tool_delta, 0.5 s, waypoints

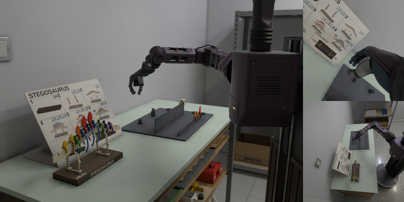R -70 258 1327, -3 100 0, -90 -3 44, 15, tips 12 25 105, 20 53 105, 5 53 106, -8 34 55, -18 33 50. Base. Camera 474, 0 22 98, 100 0 0

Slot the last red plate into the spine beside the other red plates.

R315436532501499501501t500500500i500500500m500500500r500500500l500500500 B500500500
